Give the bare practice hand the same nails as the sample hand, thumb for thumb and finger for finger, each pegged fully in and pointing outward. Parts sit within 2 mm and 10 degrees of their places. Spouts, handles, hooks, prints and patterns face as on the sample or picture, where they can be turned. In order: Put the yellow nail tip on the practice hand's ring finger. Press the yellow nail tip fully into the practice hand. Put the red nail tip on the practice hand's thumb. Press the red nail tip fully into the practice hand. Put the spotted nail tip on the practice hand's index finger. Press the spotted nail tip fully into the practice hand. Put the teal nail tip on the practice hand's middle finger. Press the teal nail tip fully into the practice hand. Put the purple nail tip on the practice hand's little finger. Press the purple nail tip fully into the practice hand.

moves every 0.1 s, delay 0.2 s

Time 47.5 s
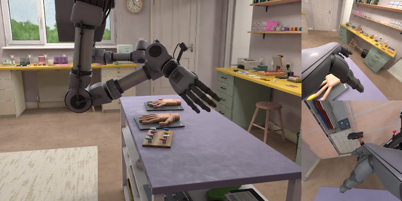C514 R545548460578562505503505400096t515488623i526605624m505606625r484606622l460602603e435556487 L532548670578561484479502402096t515512623i526395624m505394625r484394622l460398603e408530648

hold
B497499497
B489495488
B478490475
B467486463
B457482453
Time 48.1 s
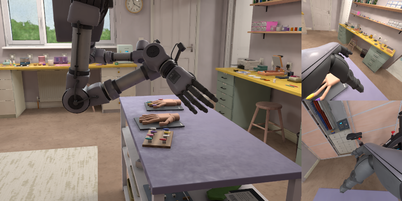C514 R536548451579562502498505400096t515488623i526605624m505606625r484606622l460602603e430556484 L533548662577561480474502404096t515512623i526395624m505394625r484394622l460398603e408530646

B449479445
B442477437
B439476433
B438475432
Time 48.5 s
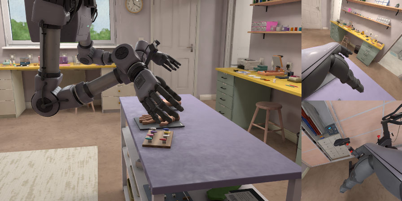C514 R506548426578562490484505401096t515488623i526605624m505606625r484606622l460602603e403556473 L533548635573561470460502408096t515512623i526395624m505394625r484394622l460398603e407531636

B439476433
B443477437
B447479442
B454481449
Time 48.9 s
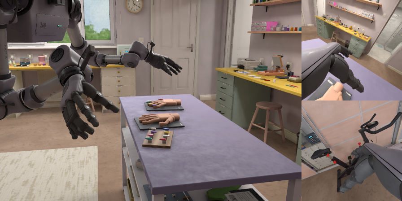C514 R454548397574562474463505407096t515488623i526605624m505606625r484606622l460602603e368556466 L526548595565561455441502419096t515512623i526395624m505394625r484394622l460398603e404531625

B464485460
B473489470
B485494483
hold
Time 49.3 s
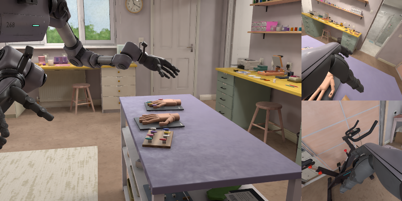C514 R428548387571562466454505412096t515488623i526605624m505606625r484606622l460602603e345556465 L520548577560561448433502425096t515512623i526395624m505394625r484394622l460398603e401531618

hold
hold
hold
hold
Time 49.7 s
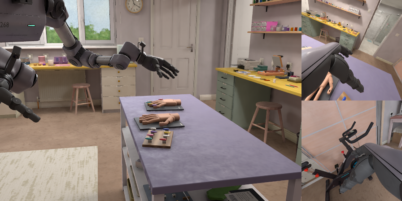C514 R426548386571562465453505412096t515488623i526605624m505606625r484606622l460602603e344556465 L520548575559561447433502426096t515512623i526395624m505394625r484394622l460398603e401530618

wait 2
Lr500505501
Lr502528499l503515506
Lr505560477l510546501
Lr504559452l513563477
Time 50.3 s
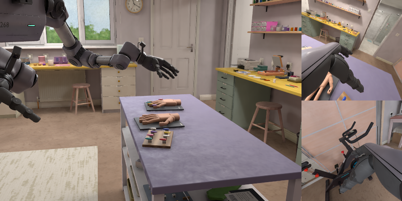C514 R425548386571562465453505412096t515488623i526605624m505606625r484606622l460602603e344556465 L519548575559561447432502426096t515512623i526395624m505394625r485402623l461401605e401530618

Lr502535451l509547453
Lr500509466
Ll500502479
Lr500500494l500501494
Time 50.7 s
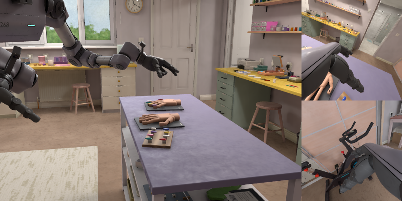C514 R425548386571562465453505412096t515488623i526605624m505606625r484606622l460602603e344556465 L519548575559561447433502426096t515512623i526395624m505394625r489460572l473463567e401530618

L500501499501500499500t500498501i500502501m500503500l500500496
L499504498502499496500t500494501i499506501m500506500r500500499l500499497
L498509495503497492500t500491501i499509501m500509500
L498515492505495490500t500490501i499510500m500511500
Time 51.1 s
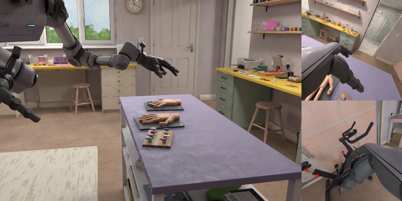C514 R425548386571562465453505412096t515488623i526605624m505606625r484606622l460602603e344556465 L519548575561560449433505426096t515510624i526397625m505396625r489460566l473463560e400533616

L498520488506493489500t500489500i499510500m500511500
L497525487507491488500t500489500i499510500m500511500
L497527486506489489500t500489500i499511500m500511500
L497529486505489491500t500489500i499511500m500511500
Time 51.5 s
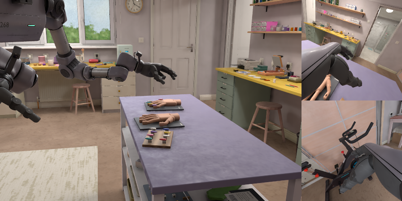C514 R425548386571562465452505412096t515488623i526605624m505606625r484606622l460602603e344556465 L519556571574554461443521421072t515497624i524410626m505410625r489460566l473463560e393548596

L498529486503489493500t500489500i499511500m500511500
L498528488502490496500t500489500i499511500m500511500
L498528488501490498500t500490500i500505500m500510500
L499527488501490502500t500496500i500505500m500505500
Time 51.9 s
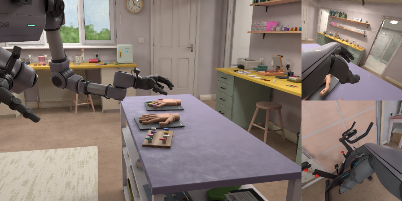C514 R425548386571562465452505412096t515488623i526605624m505606625r484606622l460602603e344556465 L518568566584548476459530414045t515484624i523424626m505423625r489460566l473463560e391555579

L499527489500490507500t500497500i500504500m500503500
L500526490499490512500t500500499i500502500
L501526490498490515500t500490498i500506499m500506499r500500498l500500498
L501526490498490520500t500499500i500501500m500501500r500500499l500500499
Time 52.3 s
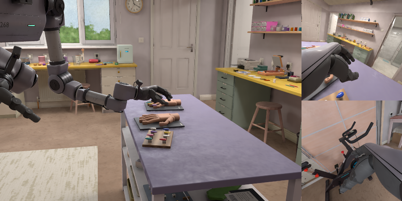C514 R425548386571562465452505412096t515488623i526605624m505606625r484606622l460602603e344556465 L518580562583555489469527409034t515478624i523429626m505429625r489460566l473462560e393557565

L501526489499490524500t500496499i500503499m500502499
L502526489499491528500t500503501i500498500m500498500r500500501l500500501
L504526490500491530500
L504526491500491532500
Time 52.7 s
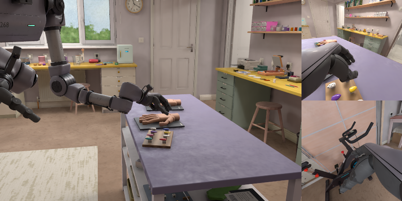C514 R425548386571562465452505412096t515488623i526605624m505606625r484606622l460602603e344556465 L518594557557582498476514404028t515475624i522431625m505431625r489460566l473463559e403557552

L504524491501491532500
L504521492501493530500
L504515495501495526500
L502509498501497520500
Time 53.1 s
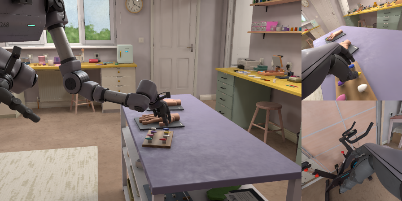C514 R425548386571562465452505412096t515488623i526605624m505606625r484606622l460602603e344556465 L518603554522598502482506402031t515476624i523430625m505431625r489460566l473462559e423550543

L502505499501498513500
L500503500501499506500
hold
L500500500
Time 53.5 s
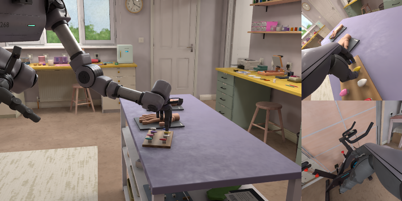C514 R425548386571562465453505412096t515488623i526605624m505606625r484606622l460602603e344556465 L518606554501600503485504401031t515476624i523430625m505431625r489460566l473462559e434544540

L501499500500500500500
hold
L500503501t500497500i500502500m500502500
L499510501t500495500i500504500m500504500
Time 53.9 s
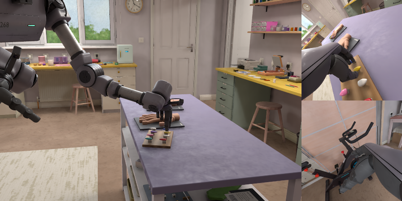C514 R425548386571562465453505412096t515488623i526605624m505606625r484606622l460602603e344556465 L518606554501600504485504401031t515476624i523430625m505431625r489460566l473462559e434544540

L499515501t500495500
L500514501t500495500i500504500m500504500
L500510501t500496500i500504500m500504500
L500506500t500496500i500504500m500504500
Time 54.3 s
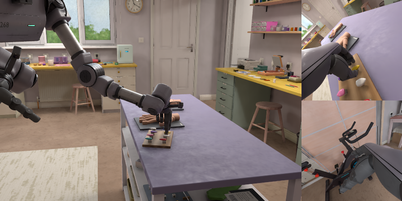C514 R425548386571562465453505412096t515488623i526605624m505606625r484606622l460602603e344556465 L518611554500600504485504401022t515471624i522434625m505435625r489460566l473462559e435544540

Lt500496500i500504500m500504500
Lt500501500i500504500m500504500
Li500504500m500504500
Li500505500m500504500
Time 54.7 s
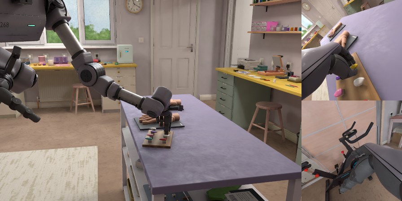C514 R425548386571562465453505412096t515488623i526605624m505606625r484606622l460602603e344556465 L518612554501600504485504401014t515469625i522439625m505440625r489460566l473462559e436543540

Li500505500m500499500
Lt500497500i500501500m500501500
Lt500492498i500501499m500502499r500500498l500500499
Lt501491498i500501499m500503499r500500497l500500497
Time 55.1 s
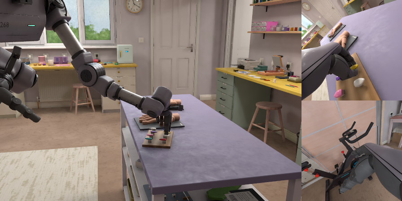C514 R425548386571562465453505412096t515488623i526605624m505606625r484606622l460602603e344556465 L518612554501600504485504401014t515471625i521442626m505441625r489460566l473462559e436543540

L500499500i500503499
L500495500t501492498i500505498m500505498r500500497
L500491500r500500497l500500498
L500489500l500500498
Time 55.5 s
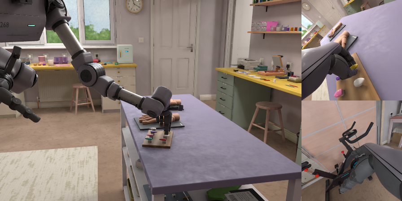C514 R425548386571562465453505412096t515488623i526605624m505606625r484606622l460602603e344556465 L518611554501600504485504401011t515468624i521442625m505442625r489460562l473462557e435543540

L500488501500502501500r500500497l500500498
L499489504500507502500l500500498
L496490508500513504500r500499497l500499498
L494489513499521506500t500491498l500499498
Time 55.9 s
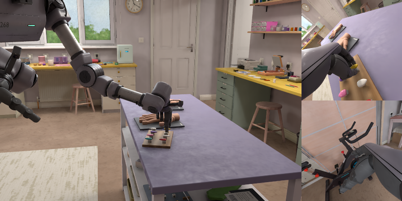C514 R425548386571562465453505412096t515488623i526605624m505606625r484606622l460602603e344556465 L517606555499600503478503402011t515468624i521442625m505442625r489460559l473462554e433545541

L492489518498528506500
L490489523497531506500r500499498l500499498
L488491524496533507500
L488492526494534507500
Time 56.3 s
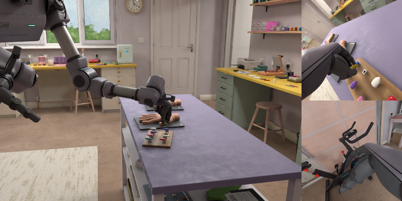C514 R425548386571562465453505412096t515488623i526605624m505606625r484606622l460602603e344556465 L513602563491600502441496419011t515468624i521442625m505442625r488458557l473461552e423551551

L488494526493533506500
L488495527492534505500
L488496526491533504500
L487496527491534503500
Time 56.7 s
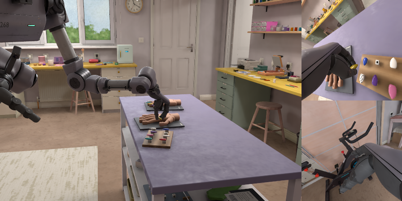C514 R425548386571562466453505412096t515488623i526605624m505606625r484606622l460602603e344556465 L507599573483598498411484458011t515468624i521442625m505442625r488458556l472461551e414553572

L487497527490533501500
L487498528490533500500
L487499528490533498500
L486500527490533496500
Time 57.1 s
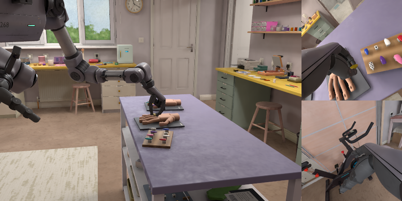C514 R425548386571562466453505412096t515488623i526605624m505606625r484606622l460602603e344556465 L502598584480598495402480507011t515468624i521442625m505442625r488458556l472461551e408543601

L486500528491533495500
L486500529492532494500
L487501528493532493500
L486503529495533492500
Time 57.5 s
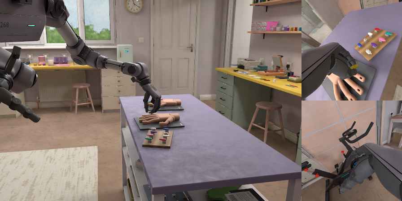C514 R425548386571562466453505412096t515488623i526605624m505606625r484606622l460602603e344556465 L496598593484598493413489549011t515468624i521442625m505442625r488458556l472461551e407524622

L487503528496533492500
L487504527497533492500t502491497r500499500l500499500
L488505525499531492500
L490506520500526493500
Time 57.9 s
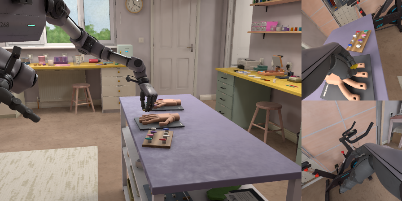C514 R425548386571562465453505412096t515488623i526605624m505606625r484606622l460602603e344556465 L490599605492599493446502584011t515468624i521442625m505442625r488458556l472461551e412515627

L492506515501521494500
L495505510502514495500
L497503506502508497500
hold
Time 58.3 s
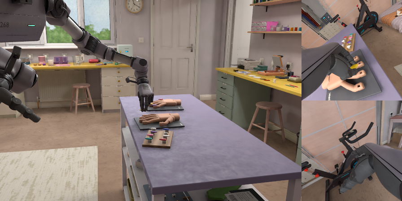C514 R425548386571562465453505412096t515488623i526605624m505606625r484606622l460602603e344556465 L487602611500600496475504597011t516468624i521442625m505442625r488457556l472460551e414517625

L500501500
hold
hold
L497508501500503499500
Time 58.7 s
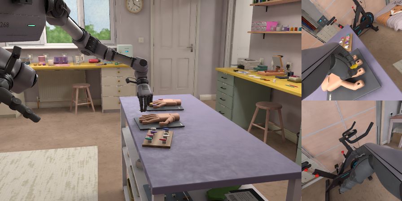C514 R425548386571562465453505412096t515488623i526605624m505606625r484606622l460602603e344556465 L487602612501600496478504597011t516468624i521442625m505442625r488457556l472460551e414517625

L493516501499506499500
L493517500499505499500t500492498
L497513499
L499509500
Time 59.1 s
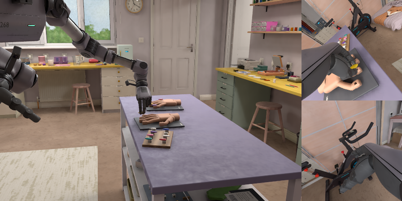C514 R425548386571562465453505412096t515488623i526605624m505606625r484606622l460602603e344556465 L485607612502600495484505599011t516468624i521442625m505442625r488457556l472460551e415521622

L500507500
L500505500
L500504500
L499503500
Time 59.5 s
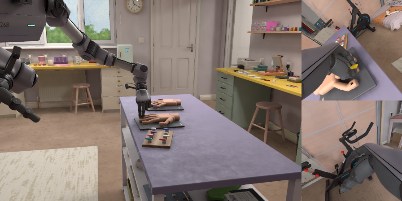C514 R425548386571562465453505412096t515488623i526605624m505606625r484606622l460602603e344556465 L485610612502600495484505599011t515468624i521442625m505442625r488457556l472460551e416523620

hold
hold
L499501500t500496499i500502499m500502499
L500500500t501500500i500501500m500501500
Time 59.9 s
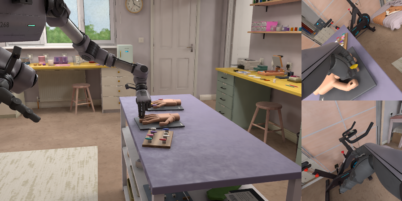C514 R425548386571562465453505412096t515488623i526605624m505606625r484606622l460602603e344556465 L485610612502600495484505599011t515468624i521442625m505442625r488457556l472460551e416524620

L500498500t500501500i500499500m500499500
L500495500i500499500
L499492501t500501500i500499500m500499500
L500490501i500498500m500499500
L500493500t500502500i500496500m500495500r500501502l500501502
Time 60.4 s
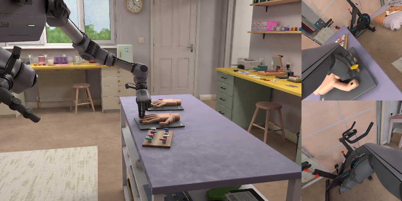C514 R425548386571562465453505412096t515488623i526605624m505606625r484606622l460602603e344556465 L485608612502600496484505599014t515470624i522441625m505441625r488457556l472460551e415522621

Lt500501500r500502506l500501504
Li500497500r500503507l500501504
Lr500502506l500501505
L501500500500499501500t500498500i500500501m500501500r500501505l500502505
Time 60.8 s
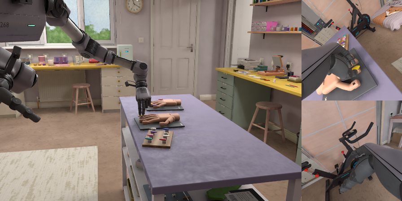C514 R425548386571562465453505412096t515488623i526605624m505606625r484606622l460602603e344556465 L485607612502600496484505599019t515471624i522437625m505436625r489459561l473461554e415520622

L501499501502497502500t500495500i500503500m500504500
L502498502505495503500i500504500
L502498502504496502500t500495500i499506500m500504500
L501500500501498501500t500496500m500504500
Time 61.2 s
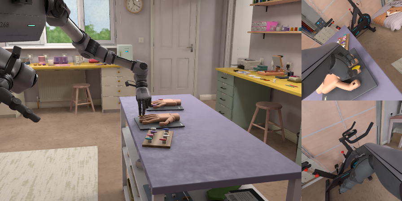C514 R425548386571562465453505412096t515488623i526605624m505606625r484606622l460602603e344556465 L485606612500600498481502598015t515468624i522438625m505438625r489460565l473463559e414520623

L500501500500499501500t500496500i500505500m500504500
L500502500500500501500t499496500i499506500m500504500
L500502500t499496500i499506500m500504500
L500504500t500496500i500505500m500504500
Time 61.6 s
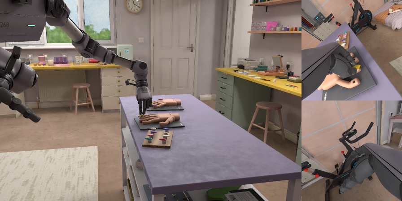C514 R425548386571562465453505412096t515488623i526605624m505606625r484606622l460602603e344556465 L485606613498600500478500597005t516463624i521444626m505443625r489460566l473463559e415521622

L499506500t500496500m500504500
L498509500t501495499i500504499m500502500
L495512502500500501500t502482493i499510496m500507497r500499498l500499498
L494515502500500502500t503478490i499512494m500509495r500500497l500500497
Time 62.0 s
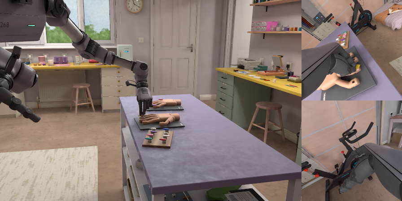C514 R426548386571562465453505412096t515488623i526605624m505606625r484606622l460602603e344556465 L486608612498600500478500598000t515460625i521448626m505448625r489460566l473463559e415522621

L493514502500500503500t502487495i499508496m500505498r500500497
L492516503t504476489i499514494m500509496r500500497l500500498
Lt506465479i498522489m500515491r500500497l500500498
Lt506464478i498523489l500500498
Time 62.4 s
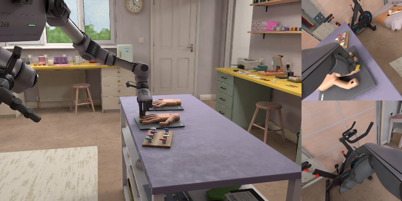C514 R426548386571562465453505412096t515488623i526605624m505606625r484606622l460602603e344555465 L486609612496600498478501598000t515456623i521448626m505451623r489460562l473463556e416523619

Lr500500497l500500498
Ll500499498
L492515502t506467480i498522489
L495507502t504479489i499511495m500505496r500500501l500500501
L499498500t501503499i501495499m500490501r500500505l500501504
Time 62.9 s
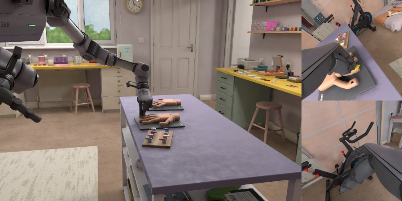C514 R426548386571562465453505412096t515488623i526605624m505606625r484606622l460602603e344556465 L486609612496600498478501598000t514454623i521448626m505452623r489460559l473462554e417524619

L502491490504501496500t500521502i502484499m500481502r500501506l500501505
L507487478506503490500t500523502i502484500r500500506l500500505
L509488463506505485500t500519502i501487500m500486502
L511490452506506482500
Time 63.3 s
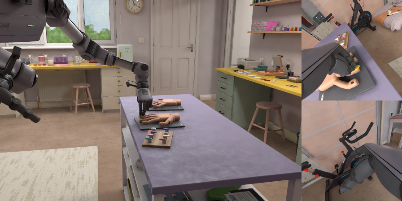C514 R425548386571562465453505412096t515488623i526605624m505606625r484606622l460602603e344556465 L486606610500600502479498598008t515463623i522440625m505440624r489460563l473463557e413521623

L513492445504507480500
L514495445502508480500
L514497446501508483500
L515499447499508486500
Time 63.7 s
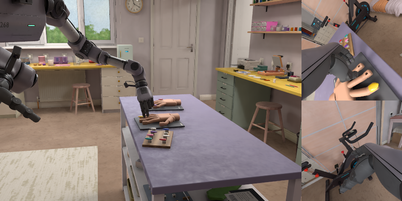C514 R425548386571562465452505412096t515488623i526605624m505606625r484606622l460602603e344556465 L493602590525596509487494599031t515476624i522431625m505430625r489460566l473462560e405526621

L516500449497508492500
L517501448496508497500
L518501448496508503500
L519502448497508508500
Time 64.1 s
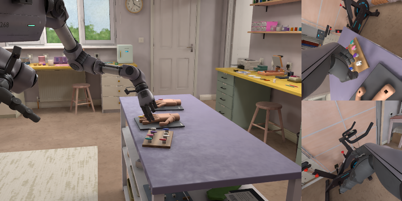C514 R425548386570562465452505412096t515488623i526605624m505606625r484606622l460602603e344556465 L500602568542591503498497600031t515477624i523430625m505430625r489460566l473462560e406541604

L519503448498507513500
L519505448499507516500
L517506456501506518500
L514506466502505519500
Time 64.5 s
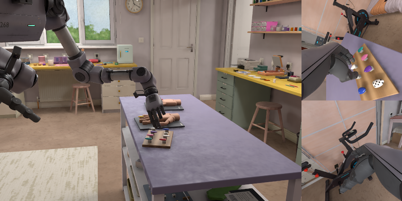C514 R425548386570562465452505412096t515488623i526605624m505606625r484606622l460602603e344556465 L508603546529596495509503600031t515477624i523430625m505430625r489460566l473462560e423548579

L510505477503503517500
L506504486503502513500
L502503495502500507500
L500501499500500503500
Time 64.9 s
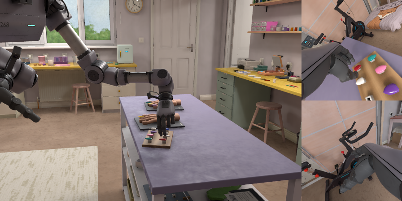C514 R426548386571562465452505412096t515488623i526605624m505606625r484606622l460602603e344556465 L513606533504600496515504599031t515477624i523430625m505430625r489460566l473462560e441541561

L499501501
hold
hold
hold
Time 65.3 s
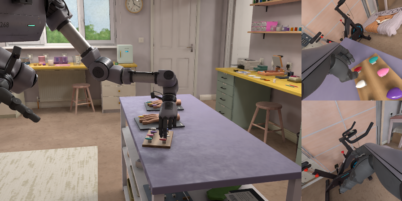C514 R425548386571562465453505412096t515488623i526605624m505606625r484606622l460602603e344556465 L513606532499600496515504599031t515477624i523430625m505430625r489460566l473462560e443540560

hold
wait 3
L500507501t500496500i500502500m500503500
L499514502501500499500t500495500i500504500m500505500
L499515501t500495500
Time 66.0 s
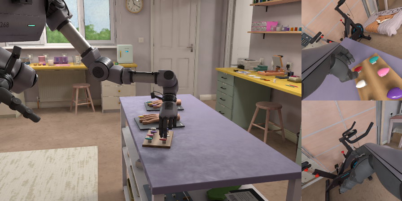C514 R425548386571562465453505412096t515488623i526605624m505606625r484606622l460602603e344556465 L513607532499600496515504599030t515476624i522431625m505431625r489460566l473462560e443540560

L499512500t500496500i500504500m500505500
L501507500t500496500i500504500m500505500
Lt500496500i500504500m500505500
L500501500t500496500i500504500m500505500
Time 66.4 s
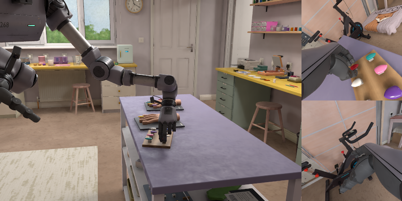C514 R425548386571562465453505412096t515488623i526605624m505606625r484606622l460602603e344556465 L513612532500600497515503599019t515470624i522436625m505437625r489460566l473462560e444539559

Lt500496500i500504500m500505500
Lt500498500i500504500m500500499
Lt500499500i500501500m500501500
Lt500495498i500501499m500503498r500500499l500500499
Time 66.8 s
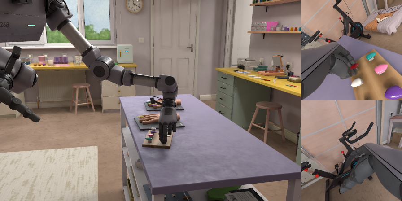C514 R425548386571562465453505412096t515488623i526605624m505606625r484606622l460602603e344556465 L513613532500600497515503599013t515468625i522439625m505440626r489460566l473462560e444539559

Lt501491497i500503498m500506498r500500497l500500497
hold
L500496500r500500497
L500492500r500500497l500500498
